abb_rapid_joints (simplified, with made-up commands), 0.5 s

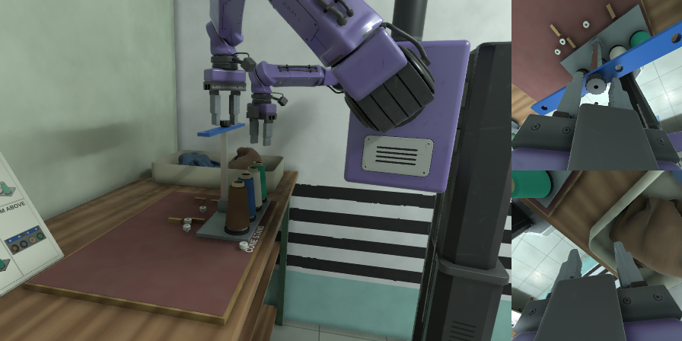R joints 112 61 72 115 -46 -105 20, 454 -239 186, 0 0 -100, 91 -41 0, 50. L joints 138 16 57 97 -18 -88 51, 449 25 272, 0 0 -100, -57 -82 0, 40. Torso joints 736. Base. Camera 62 762 341, 37 -90 -23, -92 -38 3
T_ROB_R: MoveAbsJ [112.4,61.0,72.0,115.2,-46.2,-105.3,19.5], v10, fine, tool0;
T_ROB_R: g_MoveTo 50.4;
T_ROB_L: MoveAbsJ [138.5,15.6,57.0,97.3,-18.1,-87.7,51.4], v10, fine, tool0;
T_ROB_L: g_MoveTo 40.2;
Set_torso [735.8];
Set_base [0.0,0.0,0.0];

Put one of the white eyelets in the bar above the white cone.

T_ROB_R: MoveAbsJ [112.5,61.0,72.0,115.2,-46.2,-105.3,19.5], v10, fine, tool0;
T_ROB_L: MoveAbsJ [142.2,13.1,52.9,97.2,-14.5,-84.6,63.6], v40, fine, tool0;
